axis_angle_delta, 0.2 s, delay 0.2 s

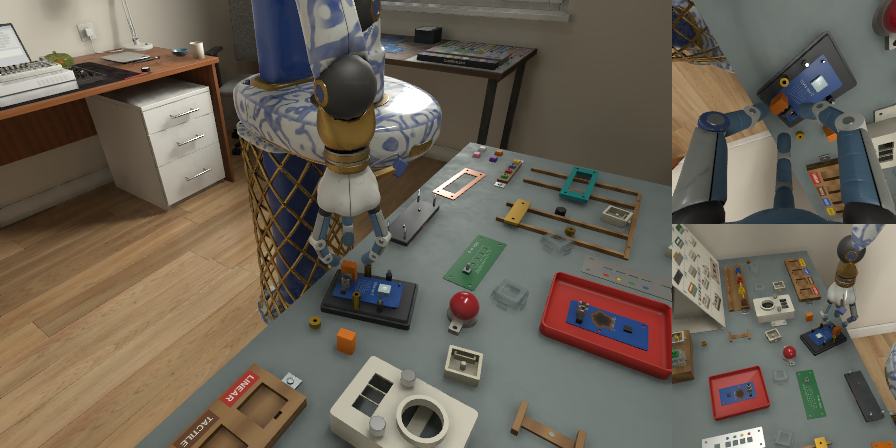R 321 -222 88, -2 4 -100, 80 -60 -4, 40, tips 0 -28 147, 24 14 147, -24 14 147. Base. Camera 709 -555 480, -65 52 -56, 63 78 -2

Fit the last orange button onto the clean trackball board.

position: 2.7 -2.7 -0.3; rotation: 0.00 -0.04 1.00 46.7; gripper: 4.0; thumb: 0.0 0.0 0.1; index: 0.0 0.0 0.0; middle: 0.0 0.0 0.0
base: 0.0 0.0 0.0
